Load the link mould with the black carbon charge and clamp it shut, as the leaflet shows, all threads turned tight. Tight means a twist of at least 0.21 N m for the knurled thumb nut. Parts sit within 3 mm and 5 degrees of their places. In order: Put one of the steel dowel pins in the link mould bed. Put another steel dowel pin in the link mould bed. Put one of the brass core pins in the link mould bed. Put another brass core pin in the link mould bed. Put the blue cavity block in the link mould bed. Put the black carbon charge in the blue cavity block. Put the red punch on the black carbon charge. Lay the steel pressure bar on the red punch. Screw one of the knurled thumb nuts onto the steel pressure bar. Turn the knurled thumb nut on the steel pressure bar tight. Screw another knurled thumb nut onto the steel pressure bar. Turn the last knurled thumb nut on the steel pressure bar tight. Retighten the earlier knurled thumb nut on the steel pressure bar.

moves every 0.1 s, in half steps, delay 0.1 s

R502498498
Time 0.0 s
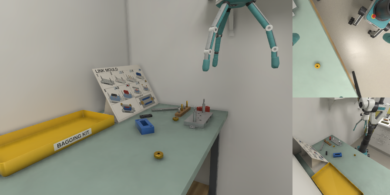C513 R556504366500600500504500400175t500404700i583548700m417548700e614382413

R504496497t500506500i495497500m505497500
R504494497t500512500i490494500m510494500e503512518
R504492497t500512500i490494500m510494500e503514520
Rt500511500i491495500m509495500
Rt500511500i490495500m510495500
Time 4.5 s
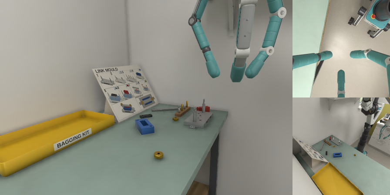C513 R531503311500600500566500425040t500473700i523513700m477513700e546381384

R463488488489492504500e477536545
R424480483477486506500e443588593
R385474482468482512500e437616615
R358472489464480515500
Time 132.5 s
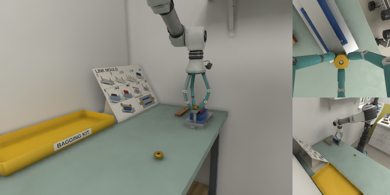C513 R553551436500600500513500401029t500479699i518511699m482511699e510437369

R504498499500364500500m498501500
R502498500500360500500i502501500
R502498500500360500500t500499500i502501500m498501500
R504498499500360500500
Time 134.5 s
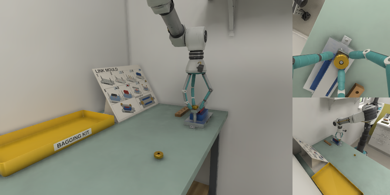C513 R553552436500600500411500546036t500476699i521512699m479512699e509438369

R502498500500360500500
R502496500500360500500
R502496500500368500500
R504498499500406500500
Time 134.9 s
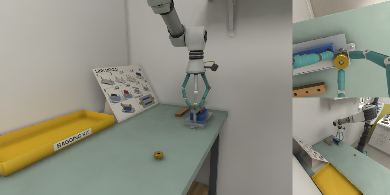C513 R553551436500600500407500464036t500476699i521512699m479512699e510437369

R504498499
R504498499500484500500
hold
hold
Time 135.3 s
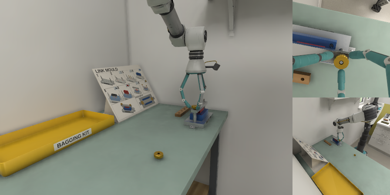C513 R553551436500600500422500437036t500476699i521512699m479512699e510438369

R502498500500502500500t500502500i498499500m501499500
R502498500500504502500t500504500i497498500m503498500
Ri497498500
R504496499500510502500i497498499
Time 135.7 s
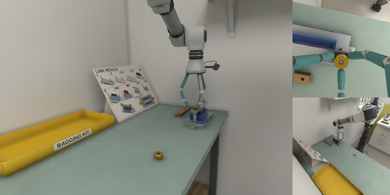C513 R553551436500600500421500438030t500479699i518510699m481511699e510438369

R504498499500546500500t500506498i491495497m508495498
R504498499500588500500t500512496i485491494m514492495
R502498500500622500500t500507498i490495497m508495497
R502498500500634500500t500507498i489495497m509494497
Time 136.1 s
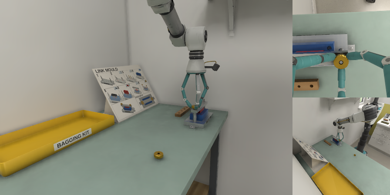C513 R553551436500600500406500467025t500481698i517508698m484510698e510438369

R504496499498640500500t500508498i487495497m509493497
R504498499498640500500i487495496m510492497
R504498501500640500500i487495496m510492496
R504498501500640500500m511491496
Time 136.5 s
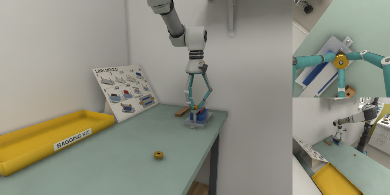C513 R553551436500600500412500547024t500481698i516509699m484510699e510438369

R504496499500640500500t500509497i486494495
R504498499500642500500
R504498499500640500500i485494495m512491496e501496508
R504498499500640500500m512491495
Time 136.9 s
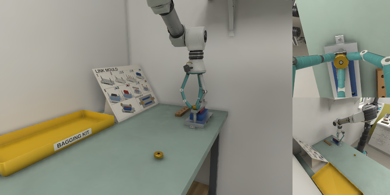C513 R553552436500600500487500599024t500481698i516509699m484510699e510438369

R504498499500640500500t500510497i484494494m513491495
R504498499500642500500i484493494
R504496499500640500500m513490495
R504496499500640500500
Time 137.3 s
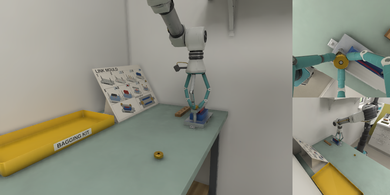C513 R553552436500600500558500582024t500481698i516509699m484510698e510437370

R504498499500640502500t500511497i483493494m514490494
R504498499500642500500m515490494
R504496497500640500500t500512497
R504496497500640500500i482492494
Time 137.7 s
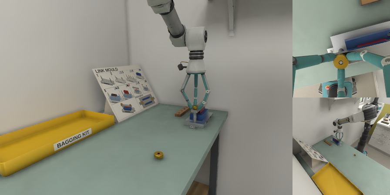C513 R553552436500600500600500500024t500481698i516509699m484509698e510437370

R504498497500640500500
R504498499500640500500
R502498500500640500500t500510497i484493494m514490495
R502498500500640500500i485494495m513491495
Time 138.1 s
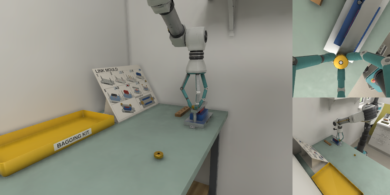C513 R553552436500600500574500433024t500481698i516509699m484509698e510437370

R502498500500642500500t500509497m512491495
R502498500500634500500i486494495
R502498500500594500500
R502496500500548500500t500511497i483493494m514490494
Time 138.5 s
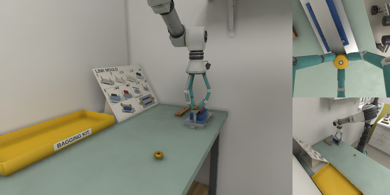C513 R553552436500600500502500400024t500481698i516509699m484509698e510437370

Ri482492494m515490494
hold
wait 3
Rt500506498i491496497m507495497
R504498499500490502500t500499500i500500501m500500501
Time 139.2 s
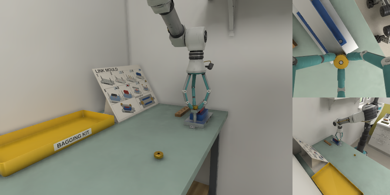C513 R553552436500600500489500401024t500481698i516509699m484509698e510437369

R504498499500452502500i501500500m499500500
R504498499500410500500t500498500i501501500m499501500e501498506
R502498500500378500500t500498500i502501499m499501499
R502498500500364500500
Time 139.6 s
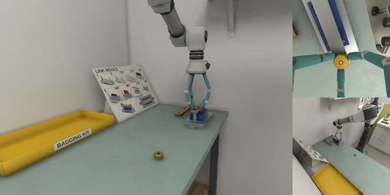C513 R553552436500600500523500403029t500479698i517510699m482510699e510437370

R502498500500360500500m499501500
R504498499500360500500i502501500m499501500
R504498499500360500500t500499501m498501501
R504498499500360502500t500498501i502501501m498501501
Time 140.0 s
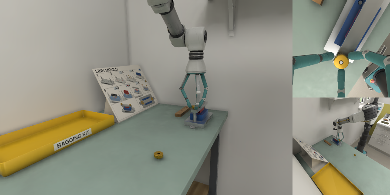C513 R553552436500600500587500451032t500478698i519511699m481511698e510437370

R504498499500360502500
R504498499500360502500
R502496500500360500500t500499500
R502496500500360500500
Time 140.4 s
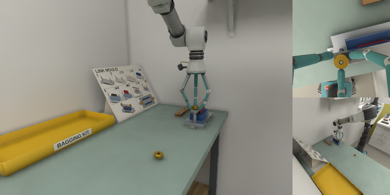C513 R553552436500600500590500543035t500476699i521512700m479512699e510437370

R502498500500360500500
R504498499500360500500
R504498499500360500500e501500506
R504498499500360500500
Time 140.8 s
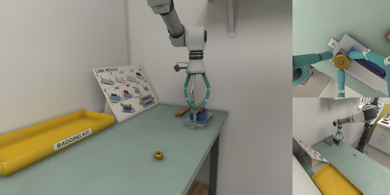C513 R553552436500600500538500593036t500475699i521512700m479512699e510438369

R504498499500360502500
R504498499500358502500
R502498500500358500500
R502498500500360500500
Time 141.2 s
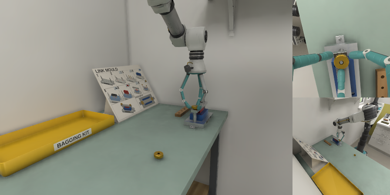C513 R553552436500600500456500590036t500475699i521512700m479512699e510437370

R502498500500360500500
R504498499500360500500
R504498501500360500500
R504498499500360500500
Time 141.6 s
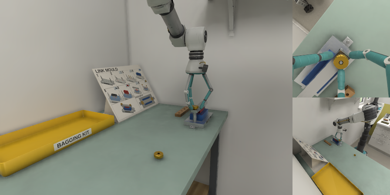C513 R553552436500600500401500516036t500475699i521512700m479512699e510438369

R504496499500360500500
R504496499500368500500
R504498499500406502500
R502498500
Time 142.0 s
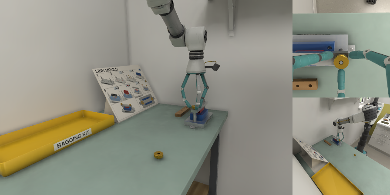C513 R553552436500600500415500448036t500475699i521512700m479512699e509438369

R502498500500484500500
hold
hold
R504498499500502500500t500503500i498499500m502499500
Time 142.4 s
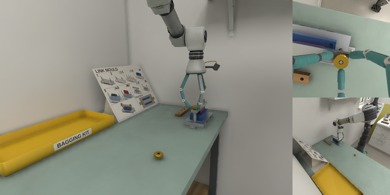C513 R553552436500600500422500437036t500475699i521512700m479512699e509438369

Rt500502499i497498499
R504498499502504502500t500507498i491495497m509495497
R504498499502512502500t500500501i499500500m501500500
R504498499500546500500t500504499i494497498m506496498
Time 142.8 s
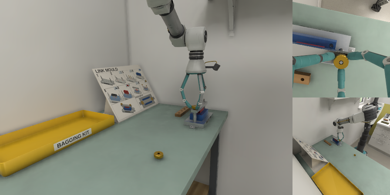C513 R553552436500600500421500438027t500479698i517510698m483510699e509438369

R504498499500586500500t500509497i488493496m512493496
R502498502500616500500t500512496i485492495m515491495
R504498501500630500500t500507498i489495497m511492496e502496510
R504498499500634502500
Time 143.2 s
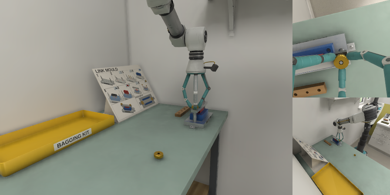C513 R553552436500600501401500484024t500481698i517508698m485511698e509438369

R504498499500636502500t500507498i487495496m510491496
R504498499500636502500
R504498499498636500500i486495496m510490496
R504498499498636500500t500508498
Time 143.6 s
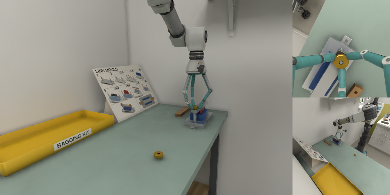C513 R553552436500600501428499569024t500481698i517508698m485511698e510437370

R504498499498636500500i485495496m511490496
R504498499500636500500t500509498i484494495m513490495
R504498499500634500500t500511497i483493494m515489494
R504498499500634500500i482493494m515488494
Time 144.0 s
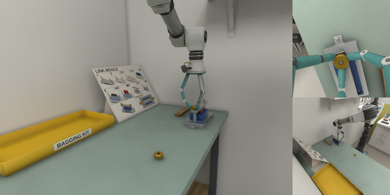C513 R553552436500600500491500600024t500481698i516509698m485510698e510437370

R504498499500636502500
R504498499500636502500
R504498499500636500500
R504498499500636500500
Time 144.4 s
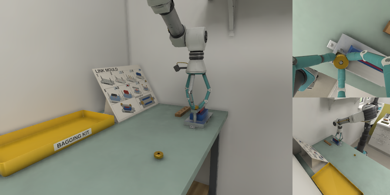C513 R553552436500600500566500575024t500481698i516509698m484510698e510437370

R504498499500636500500
R504498497500636500500
R504498497500628500500
R504498497500590500500
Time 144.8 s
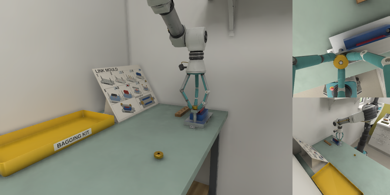C513 R553552436500600500600500503024t500481698i516509698m484510698e510437370

hold
R504498499500516500500
hold
hold
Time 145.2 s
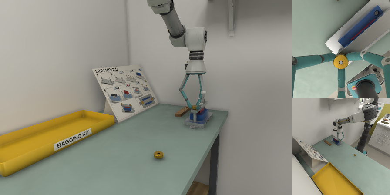C513 R553552436500600500596500473024t500481698i516508698m484510698e510437370

hold
R504496499500514502500t500514496i479491492m519487492
R504496499500530502500t500524491i467485485m531480485
R504498499500542500500t500525490i465484483m533479483
R502498500500546500500t500526490
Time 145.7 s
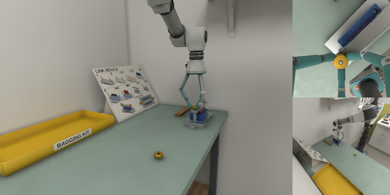C513 R553552436500600500594500466023t500481698i515508698m485510698e510437370

R502496498500546500500
R504496499500546500500t500525491m532477483
R504496499500546500500
R504496499500546500500i463486483m529475484
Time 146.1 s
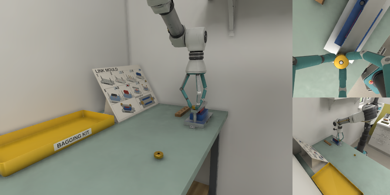C513 R553552436500600500581500442023t500482698i516507698m487511698e510437370

R504498499500494500500i462488483
Ri461489483m527473484
hold
hold
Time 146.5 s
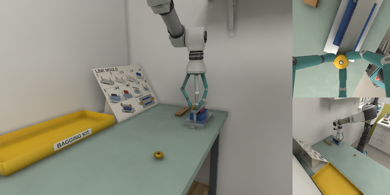C513 R553552436500600500579500438022t500482698i516507698m486511698e510437369

hold
R502498500500512500500
R502498500500522500500
R502498500500530502500
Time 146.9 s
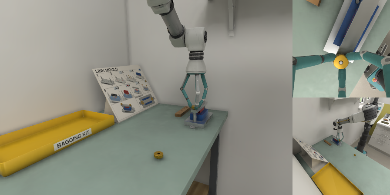C513 R553552436500600500577500436022t500482698i516507698m486511698e510437369

R504498499500530502500t500524491i461489482m528473483
R504498499500522500500
R502498500500512500500
Ri461490482m527471483
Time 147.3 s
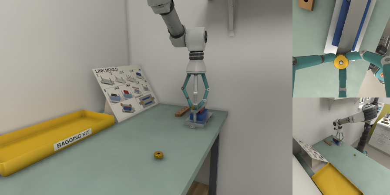C513 R553552436500600500567500426022t500482698i516507698m486511698e510437370

hold
hold
R504498499500510500500i460491482
R504498499500514500500
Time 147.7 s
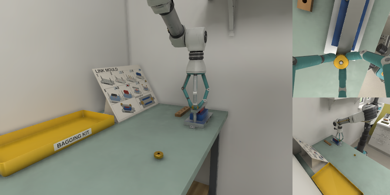C513 R553552436500600500566500425022t500482698i516507698m486511698e510437369

R504498499500514500500t501524491m527470483
hold
hold
Rt501524491i460492482m526469483
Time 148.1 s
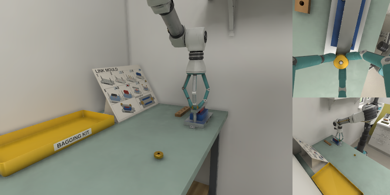C513 R553552436500600500562500421022t500482698i516507698m486511698e510437369

hold
Rt501518494i469494488m521476489
Rt500506498i490497497m508493497
R502496500500492500500t500499500i501498500m501502500
